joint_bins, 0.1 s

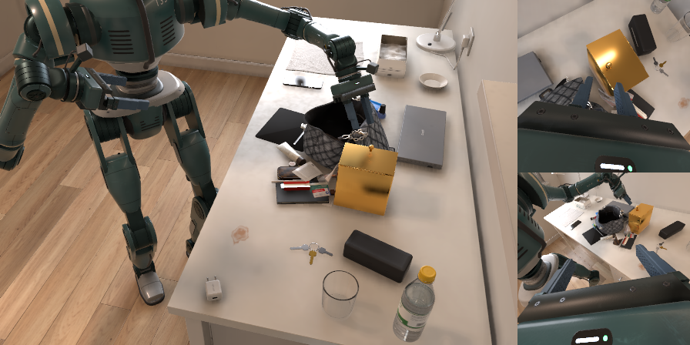R joints 38 38 -7 121 -68 91 -29, 360 -122 411, -6 89 -45, 100 7 0, 110. L joints 14 64 -8 102 -122 66 13, 518 449 214, 60 -1 -80, -3 -100 -1, 40. Torso joints 429. Camera 1302 -355 987, -64 39 -66, 52 86 0

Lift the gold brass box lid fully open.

128 128 128 128 128 128 128 255 128 128 128 128 128 128 128 92 128
